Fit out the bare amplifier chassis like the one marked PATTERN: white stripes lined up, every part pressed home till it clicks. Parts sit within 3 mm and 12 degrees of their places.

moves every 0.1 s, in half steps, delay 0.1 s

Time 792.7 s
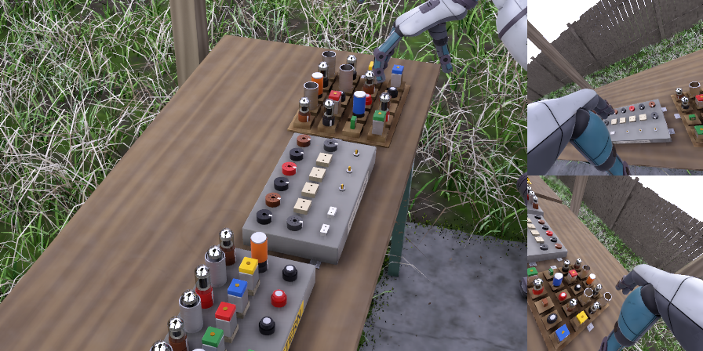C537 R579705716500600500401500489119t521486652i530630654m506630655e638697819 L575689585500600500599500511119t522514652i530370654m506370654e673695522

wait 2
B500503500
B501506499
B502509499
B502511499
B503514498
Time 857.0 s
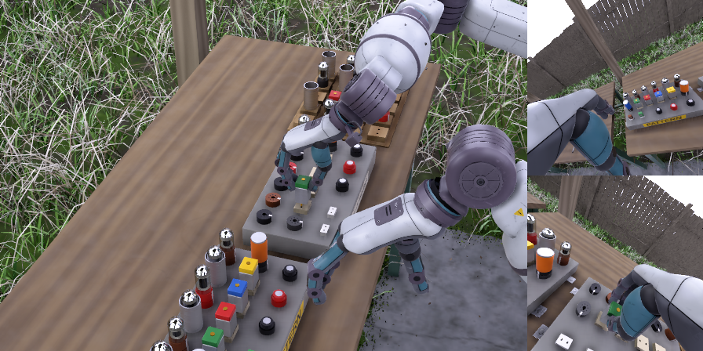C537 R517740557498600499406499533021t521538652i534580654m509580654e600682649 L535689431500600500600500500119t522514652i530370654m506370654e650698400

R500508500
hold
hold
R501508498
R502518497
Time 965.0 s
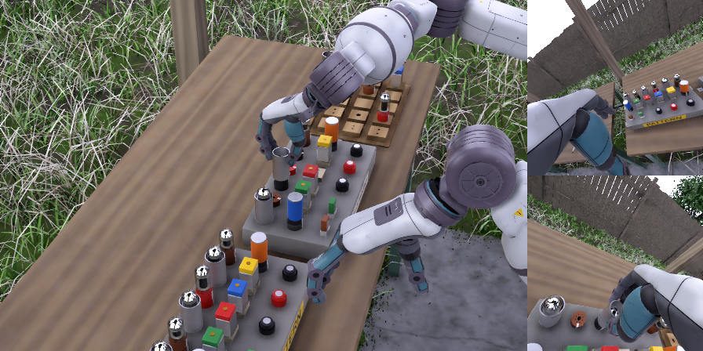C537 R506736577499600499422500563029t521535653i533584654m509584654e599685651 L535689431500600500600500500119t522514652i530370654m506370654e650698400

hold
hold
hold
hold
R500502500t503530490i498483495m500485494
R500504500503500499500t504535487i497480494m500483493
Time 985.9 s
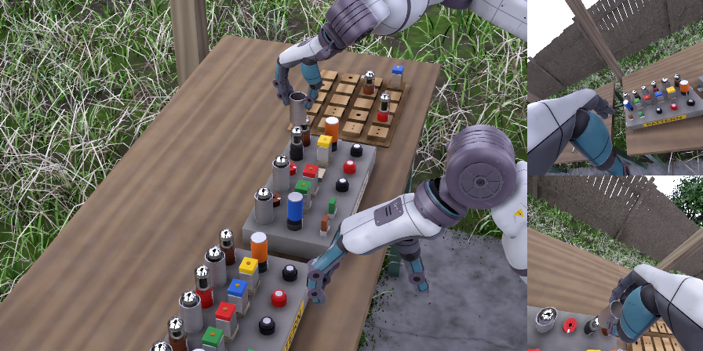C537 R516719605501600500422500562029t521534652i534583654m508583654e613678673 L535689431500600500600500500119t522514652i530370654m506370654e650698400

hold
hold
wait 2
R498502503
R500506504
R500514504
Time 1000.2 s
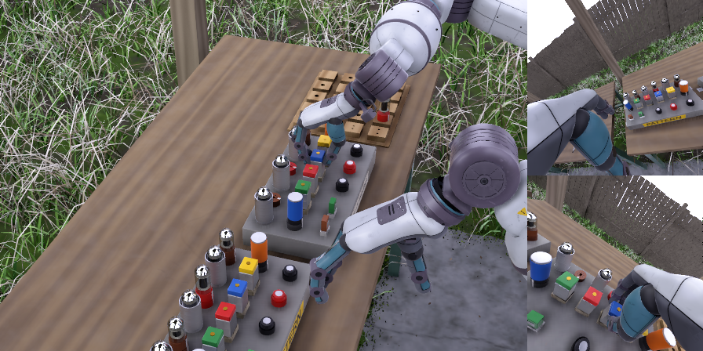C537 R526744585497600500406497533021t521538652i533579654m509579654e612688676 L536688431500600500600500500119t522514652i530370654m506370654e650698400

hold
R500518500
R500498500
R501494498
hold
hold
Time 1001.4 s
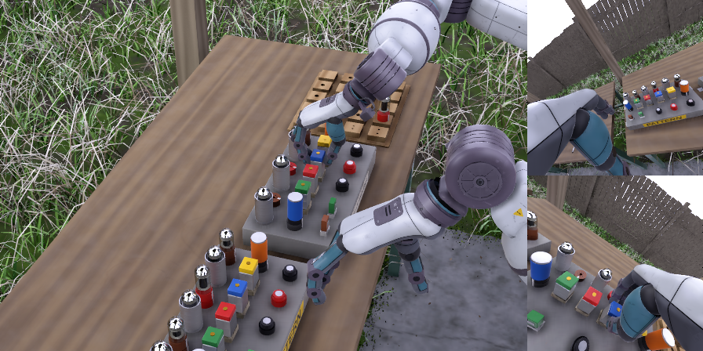C537 R526743585498600501405498532026t521535653i533581655m509582655e612687676 L535689431500600500600500500119t522514652i530370654m506370654e650698400

R502468501i500500499m500500499
R504444505t500497500i500502500m500502500
R510430514t500493500i500506500m500506500e515466507
R529442541500504500500t500490500i500509500m500509500e532470532
R547468572500508500500i500508500m500508500
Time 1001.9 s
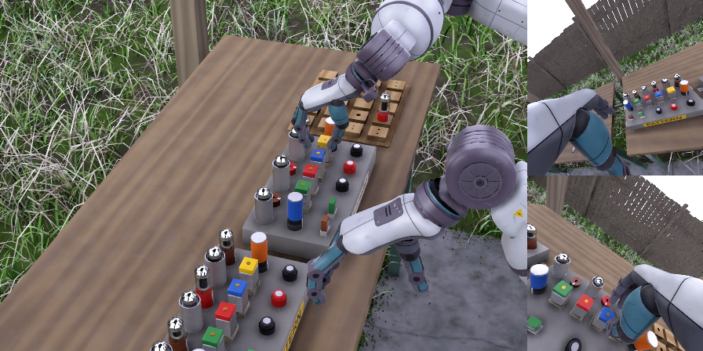C537 R530729591498600501406498534041t521527653i533589655m509589655e616681678 L535689431500600500600500500119t522514652i530370654m506370654e650698400

R556488591498510499500m500504500
R559496595499510497500
R561502592499510497500t500499501
R560506589501510498500e568514568
R560508589501510498500e574512567
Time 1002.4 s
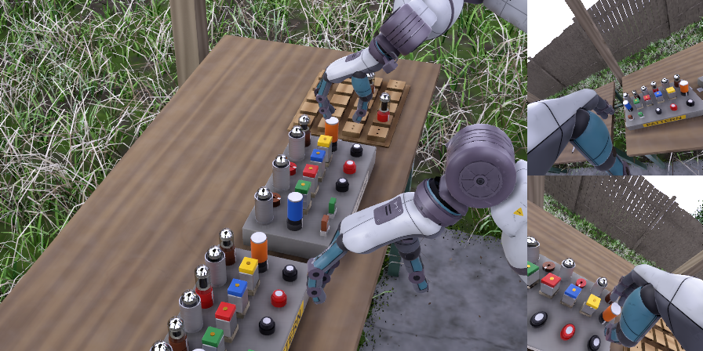C537 R545729612498600500409499542047t521524653i533592655m509592655e633684698 L535689431500600500600500500119t522514652i530370654m506370654e650698400

R559510591501508498500
R559512591499510497500
R559514591499510497500
R557516590501510498500
R559518588501508498500
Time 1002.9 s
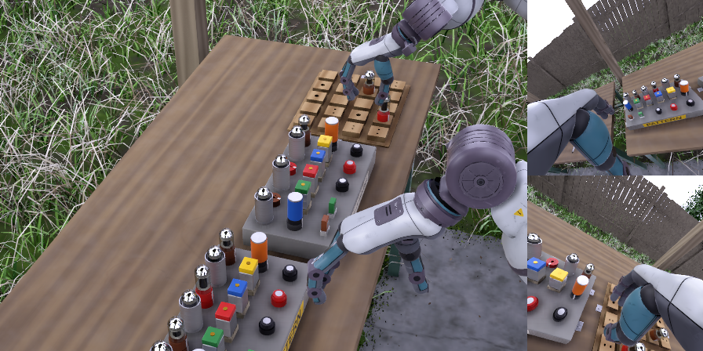C537 R561732636499600500413499549047t521524654i533592655m509592655e655691714 L535689431500600500600500500119t522514652i530370654m506370654e650698400

R554518580501508498500e585528545
R549518573501508498500e577522536
R539518559501508498500
R530518547
R519518530501504498500
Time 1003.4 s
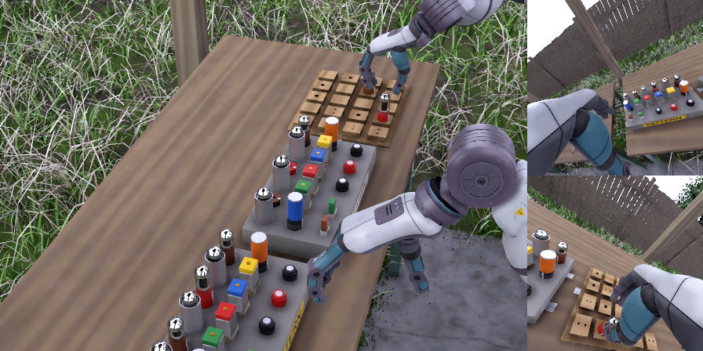C537 R573737653499600500416499554047t521524654i533592655m509592655e673698723 L535689431500600500600500500119t522514652i530370654m506370654e650698400

R511514516
R505508508
hold
hold
hold
R500524500498500499500t500504500i500496500m500496500
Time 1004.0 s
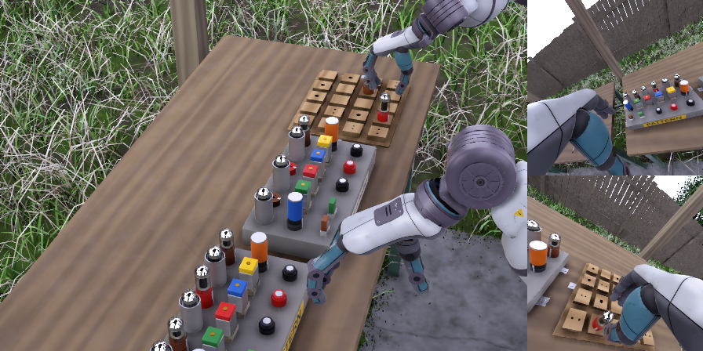C537 R574739656500600501417500555047t521524654i533592655m509592655e676700724 L535689431500600500600500500119t522514652i530370654m506370654e650698400

R499548497t500508500i500493500m500492500
R500552500t500511500i500490500m500490500
R500540500499500502500t500511500i500490500m500489500
R500524500t500505500i500495500m500494500
R501512498t500504500i500494500m500495500
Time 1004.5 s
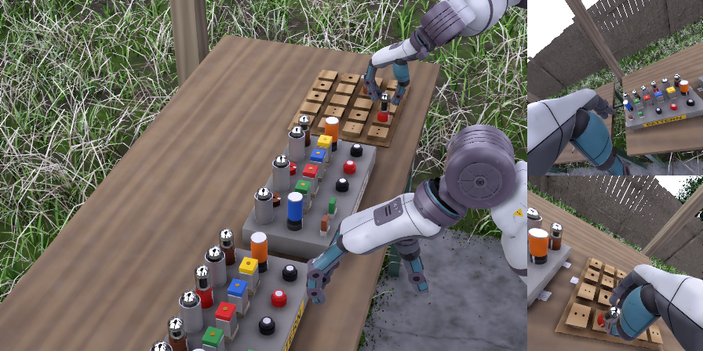C537 R574749656500600500417500555023t521536654i533580655m509580655e677703724 L535689431500600500600500500119t522514652i530370654m506370654e650698400

Rt501507498i500496499m499496498
Rt502523492i499490496m499490495
Rt504535486i498484494m499484492
Rt503531488i498485495m499486494
Rt502524491i498488496m499488495
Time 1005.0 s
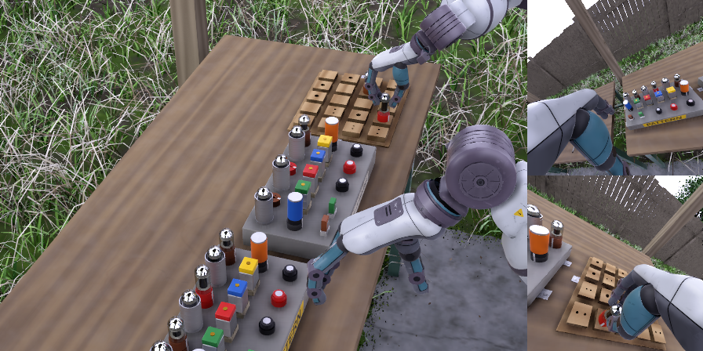C537 R574749655500600499417500555018t522539653i534578654m509578654e677703724 L535689431500600500600500500119t522514652i530370654m506370654e650698400

R500498500t502522492i497489496m499489495
R500488500t502521493m500489496
R498474499i498489497
R494452494t502523493
R485434486500498500500e477474491
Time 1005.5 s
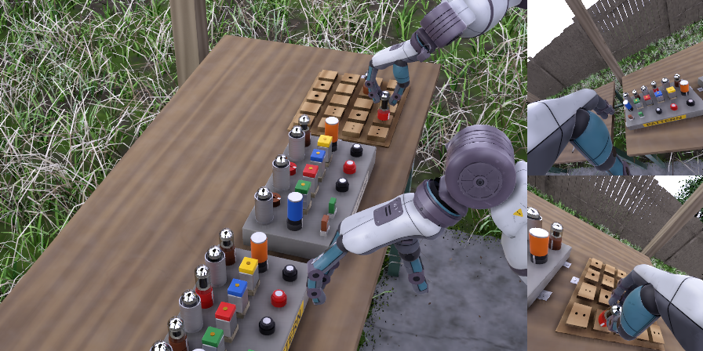C537 R574746655500600499417500555019t521539653i534578654m509578654e676702724 L535689431500600500600500500119t522514652i530370654m506370654e650698400

R466422467500494500500e453460481
R450422448501490498500t502521493e430450469
R438426436501488498500t502520494i498489497m499490496
R434434431500486500500t502519494i498490497
R431438429499486502500
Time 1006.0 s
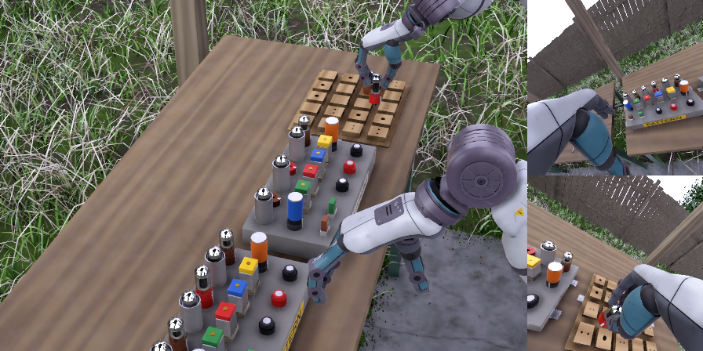C537 R563726644501600499413501549019t521539653i534578655m509578654e659690716 L535689431500600500600500500119t522514652i530370654m506370654e650698400

R429444428501486503500m500490496
R429450425502486501500t501518494m500491496e423456443
R427454424500486500500t502520493i498489496m500490496e428458441
R426458421499486502500t502523492i498488496m500489495e430464438
R425464420499486502500t503528489i498486495m500487494e431472436
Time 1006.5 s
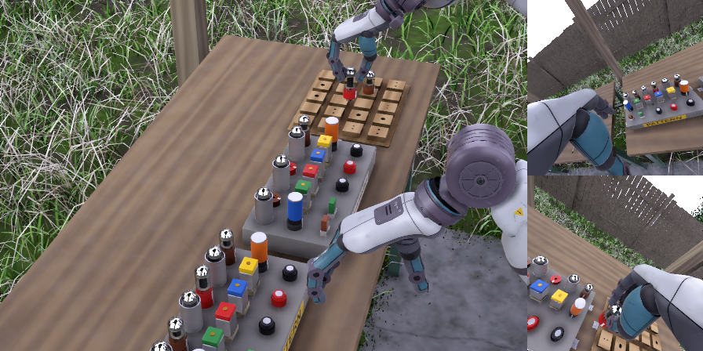C537 R544713625501600500407501537019t521539653i533578654m509578654e639679701 L535689431500600500600500500119t522514652i530370654m506370654e650698400

R423472419499486502500t503530489i498485495m499486494e432476432
R421480418499484502500t503531488i498484495m499485494e434484431
R421496418501484503500e437492431
R422510421501484503500t503530488e440496430
R428536427501486503500t503529489i497485495
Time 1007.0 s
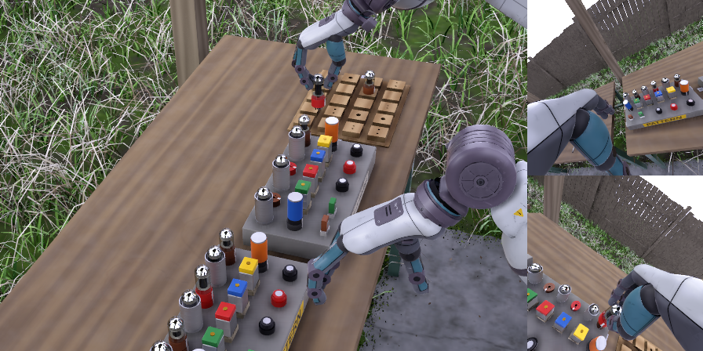C537 R523707603501600500403501524018t521539652i534578654m509578654e621675682 L535689431500600500600500500119t522514652i530370654m506370654e650698400

R437560435499488502500t503527490m499486494
R456580457499492502500t502526490i497486495m499487494
R474586477t502525491
R489578491498498503500i498487495m500488495
R498564496t502523492i499488496m500489495
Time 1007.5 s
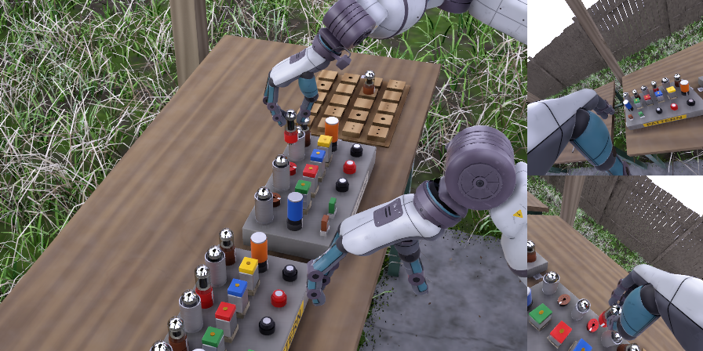C537 R511724591501600500401501517018t521539653i533578654m508578654e612683674 L535689431501600500600499500119t522514652i530370654m506370654e650698400

R502546501t502519494i499490497m500491497
R502532501
R500516500m500490496
hold
hold
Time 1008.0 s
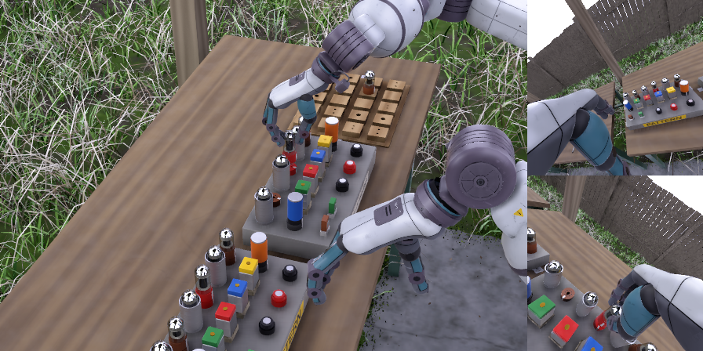C537 R511733591500600499401500516019t521539653i534578654m509578654e612687675 L535689431500600500600500500119t522514652i530370654m506370654e650698400

Rt502520494i498489497
R502500501
R502500501501500503500
R502502504501502506500
R502506504e506494506
R501514503
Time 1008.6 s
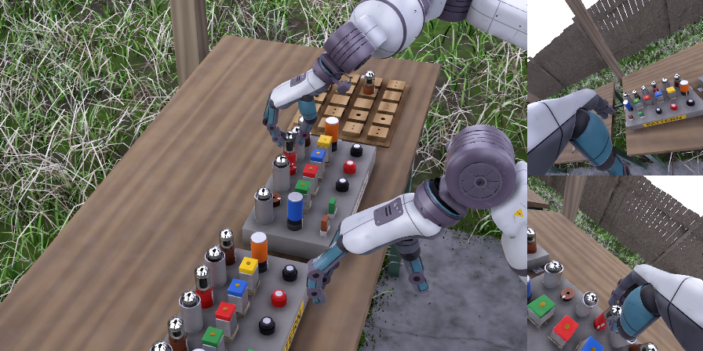C537 R511734591497600500401497517019t521539653i534578654m509578654e613686676 L535689431500600500600500500119t522514652i530370654m506370654e650698400

R500516500
R500518500
R500512500t502519494i498490497
Rt502520493i498489496
Rt502523492i498488496m499489496
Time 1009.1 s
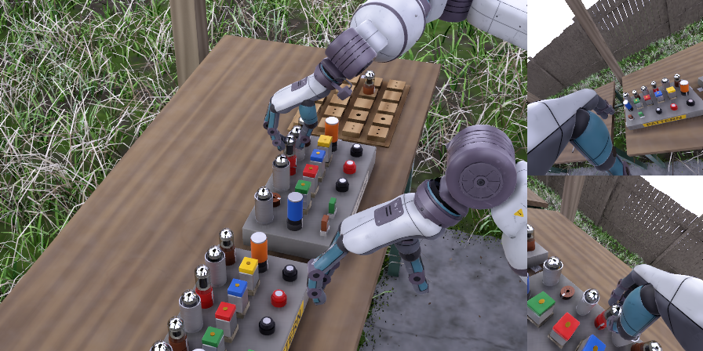C537 R511736591497600500402497517019t521539653i534578654m509578654e613687676 L535689431500600500600500500119t522514652i530370654m506370654e650698400

Rt503528490i498486495m499487494
R500506500t504535486i497482494m499483493
R500514500t504536485i497481493m499482492
R500524500t504537485
R499532502
R499540502
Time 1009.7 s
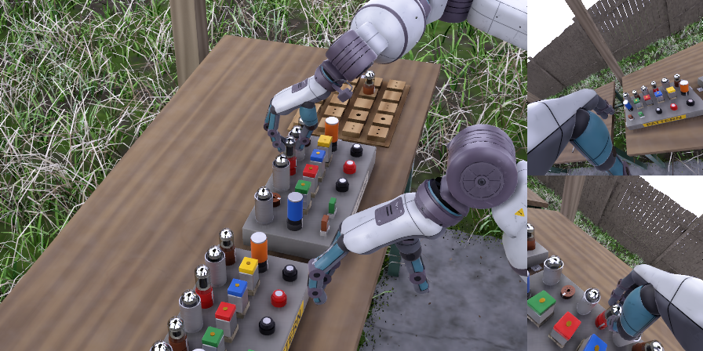C537 R511738591496600500402496517018t521539652i534578654m509578654e612688676 L535688431500600500600500500119t522514652i530370654m506370654e650698400

R499542502
R499542502t505537484i497482493
hold
hold
hold
R497518501
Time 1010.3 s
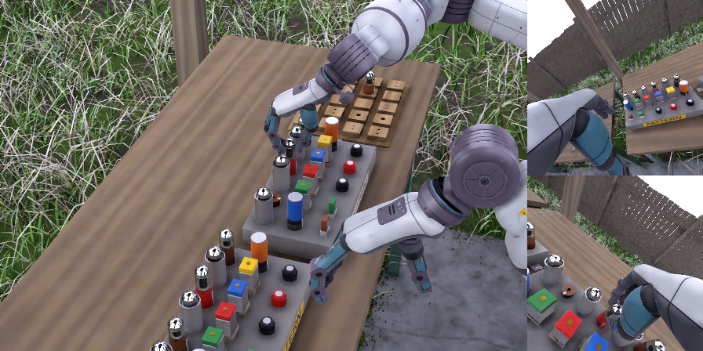C537 R511739591496600500402496517017t521541652i534578654m509578654e612689676 L536688431500600500600500500119t522514652i530370654m506370654e650698400

R496498502
R497494501
hold
hold
hold
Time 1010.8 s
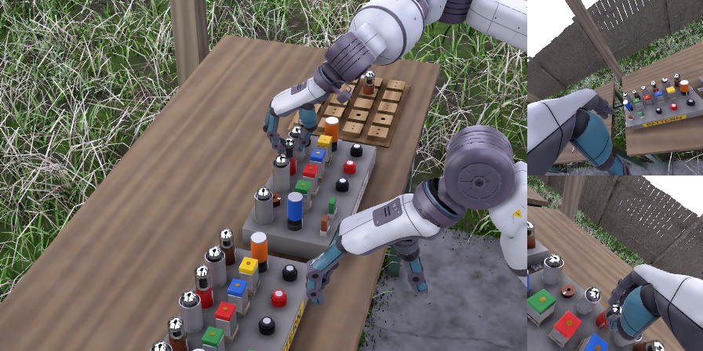C537 R511738591497600500401497517018t521540652i534578654m509578654e612688676 L535689431501600500600499500119t522514652i530370654m506370654e650698400

R499498502t504528489i498486495m499486494
Rt501510497i499495499m500495498
R500500500t500499500i500501500m500501500
R500498500
R500486500i500501500m500501500
R500468500t500500499
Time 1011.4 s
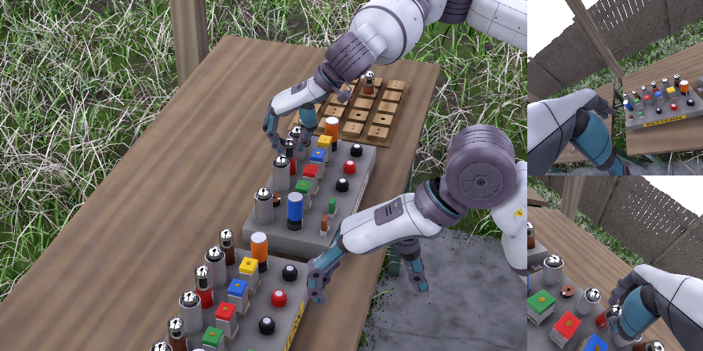C537 R511738591497600500402497517022t521538652i534580654m508580654e612688676 L535689431500600500600500500119t522514652i530370654m506370654e650698400

R500442500t500498500i500503500m500503500
R504428505t500493500i499507500m500506500
R520442536t500489501i499511500m500509500e526472526
R538470571501502498500t500489501i500509500m500509500
R551492593501504498500i500505500
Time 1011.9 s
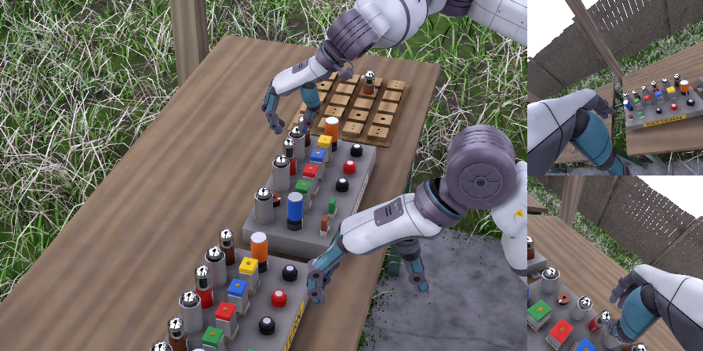C537 R513725596497600500402497517039t521529653i533590654m509588654e618682681 L535689431500600500600500500119t522514652i530370654m506370654e650698400

R553502596498506499500i500501500
R554506595
R553506594501504498500e571512572
R552508591502504497500
R552510591500504496500
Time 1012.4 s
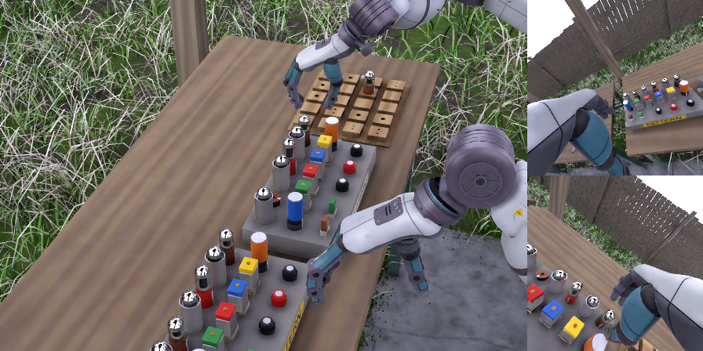C537 R528725620497600500402497521047t521524653i534592654m509592654e635686700 L535689431500600500600500500119t522514652i530370654m506370654e650698400

R553514594499504497500
R552514595501504498500
R553514594501504498500e579518551
R552512591499504497500
R552514591499504497500
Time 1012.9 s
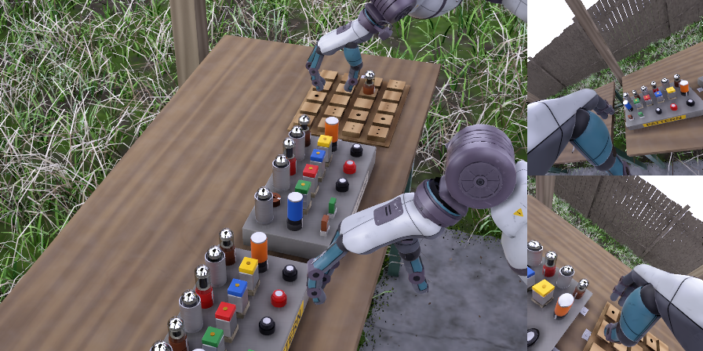C537 R543729647498600500403499525047t521524653i534592654m509592654e656693715 L535689431500600500600500500119t522514652i530370654m506370654e650699400

R551516593501506498500
R551518593
R551518593501504498500
R552520591499504497500
R551522588499504497500
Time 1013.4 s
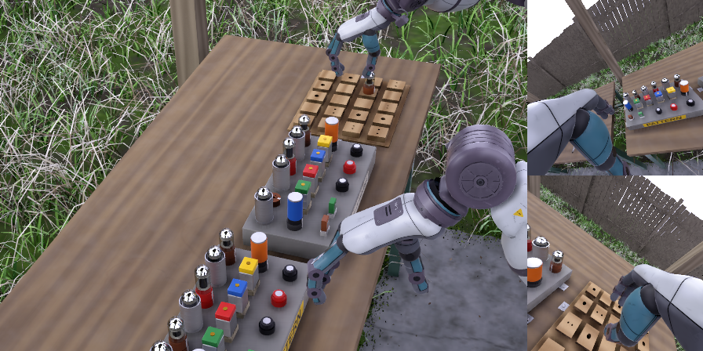C537 R556733669499600500404499528047t521524653i534592654m509592654e678702724 L535689431500600500600500500119t522514652i530370654m506370654e650698400

R546524582501504498500
R542524573500504500500
R534524559
R525524546501502498500
R515522528501502498500
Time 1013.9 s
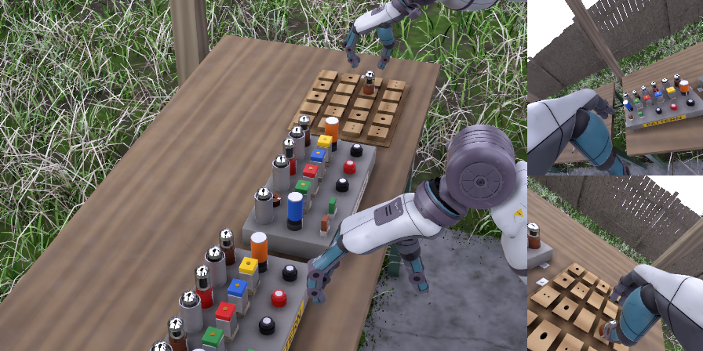C537 R567739687499600500405500531047t521524653i534592654m509592654e695709728 L535689431500600500600500500119t522514652i530370654m506370654e650698400

R508518517
R503510507
R501504503
hold
hold
R500524500t501504500i500497500m500497500
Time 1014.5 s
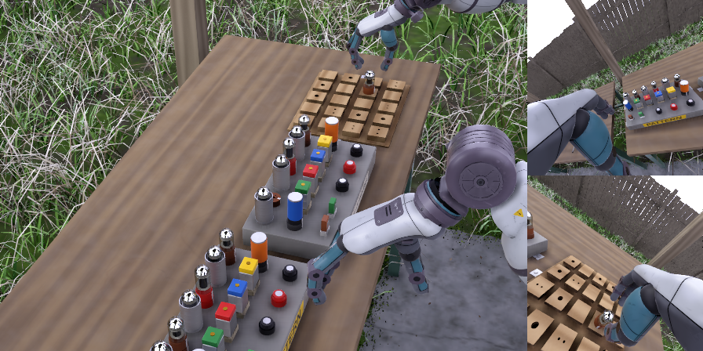C537 R569742691500600500405500532047t521524653i534592654m509592654e697709728 L535689431500600500600500500119t522514652i530370654m506370654e650698400

R500546500t501508500i500494500m500493500
R500552500t500511500i500491500m501490500
R498538499t500511500i500490500m501489500
R499524497t500509500i500490500m500495500
R501512498t500503500i500496500m500495500
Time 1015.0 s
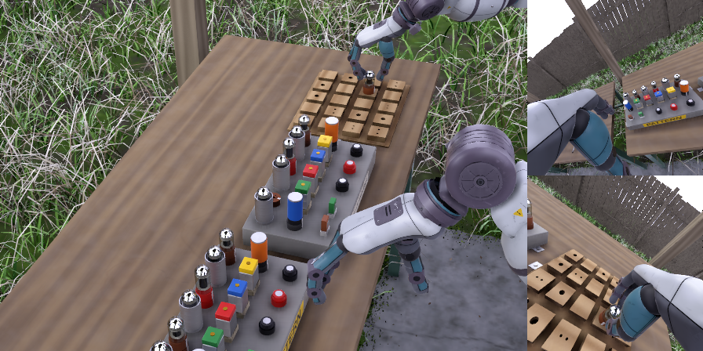C537 R569752691500600500405500532024t521536653i534581654m509580655e699711728 L535689431500600500600500500119t522514652i530370654m506370654e650698400

Rt500499500i500501500m500499500
R500504500498500499500t501514496i499494498m499492497
Rt503529490i498486496m499486494
Rt505538484i497481494m499481492
hold
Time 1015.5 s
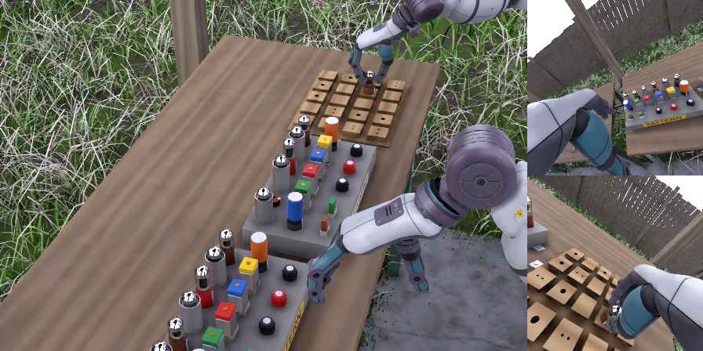C537 R569752691500600500405500532019t521539653i534578654m509578654e699711728 L535689431500600500600500500119t522514652i530370654m506370654e650698400

R500500500m499481492
R500490500t504535486m499482493
R500476500t503532487i498483494m499483493
R501450498t503529489i498485495m499484493
R499428494t503526491i498487496m499486494
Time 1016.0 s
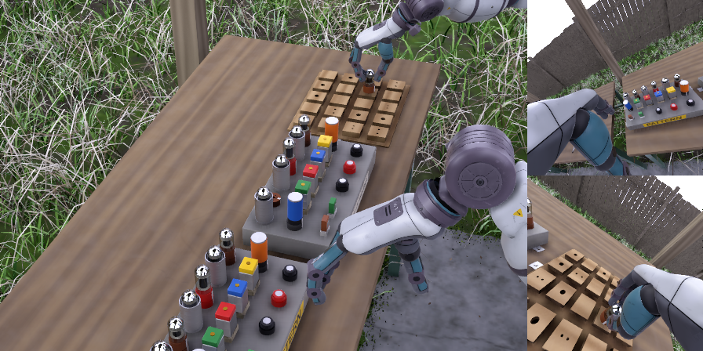C537 R569749691500600500405501532018t522540653i534578654m509578654e698710728 L535689431500600500600500500119t522514652i530370654m506370654e650698400

R488412478t502523492i497488496m499487495e465478495
R477408457t502521493i498489497m499488496e445466490
R465416436502498501500t502520494m500489496e430458485
R459430423i498489497e418458480
R454440415500498500500e416454476
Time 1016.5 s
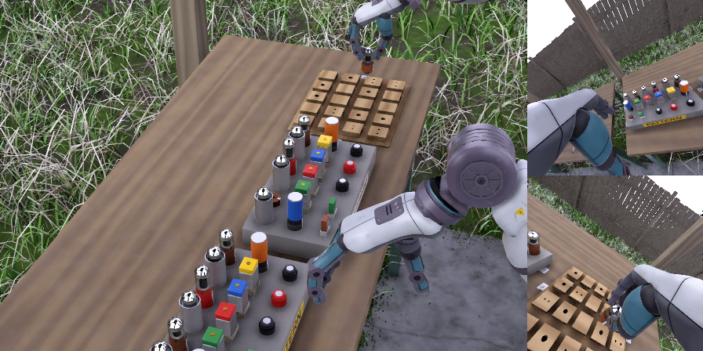C537 R563727680500600500405500531019t522539653i534578655m509578655e684702726 L535689431500600500600500500119t522514652i530370654m506370654e650698400

R454446411500498500500
R454452408500496500500t502519494i498491497m499490496
R452458407500496500500
R450464403500496500500t501519494
R449468400t501520494i499490497e415456452
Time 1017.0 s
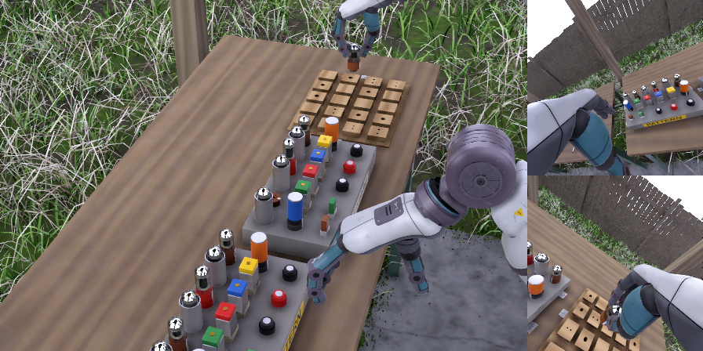C537 R551714657500600500404500529019t522539653i533578654m509578655e661691717 L535689431500600500600500500119t522514652i530370654m506370654e650698400

R449470400500496500500t502522493i499489497m500489496e418454447
R450472403m500488495
R450478403499496502500
R449482400m499489495
R447484399501498503500t502521493e426470433
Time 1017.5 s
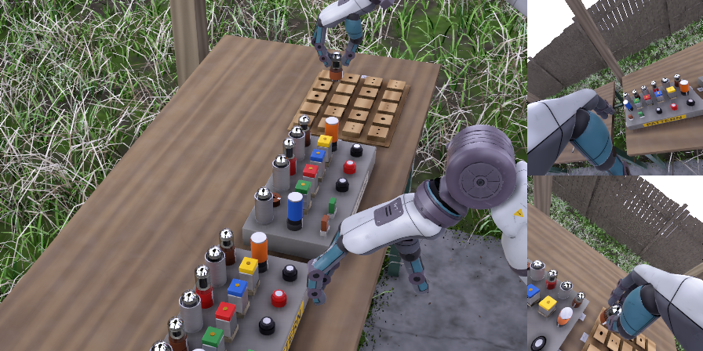C537 R537707631501600499403501526019t522539653i534578655m509578655e640681702 L535689431500600500600500500119t522514652i530370654m506370654e650698400

R447486399502496501500e428468427
R448490397e431472425
R450496398499496502500e434480424
R449502400e438484422
R448504402499496502500
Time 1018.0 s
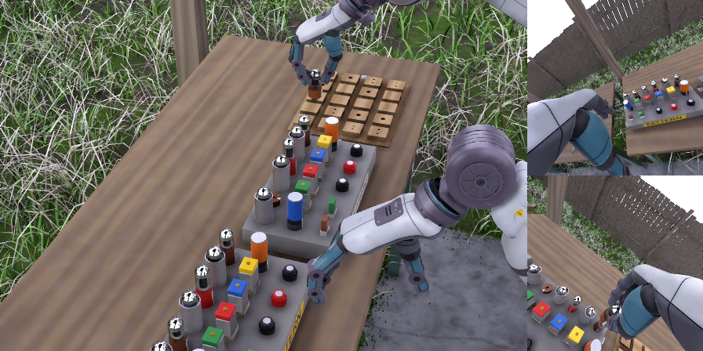C537 R523705604501600500403501523019t522539653i534578655m509578654e621674682 L535689431500600500600500500119t522514652i530370654m506370654e650698400

R447510399
R447516399499496502500
R451526401
R453538405501496503500
R456554412
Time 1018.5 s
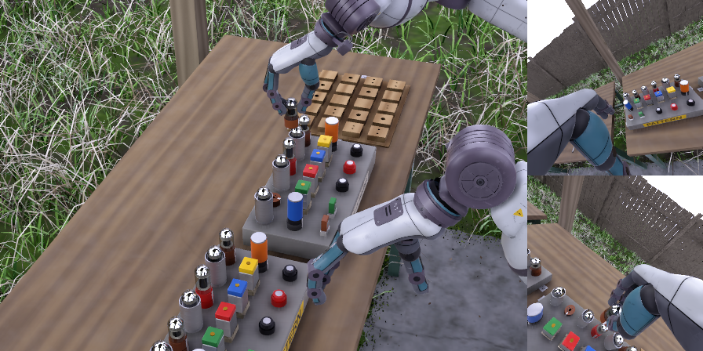C537 R509709578501600500402501520019t522539653i534578655m509578654e606675659 L535689431500600500600500500119t522514652i530370654m506370654e650698400

R459566423499498502500e462524432
R469578443e475526456
R482582465499498502500e481532477
R492576486
R498562496
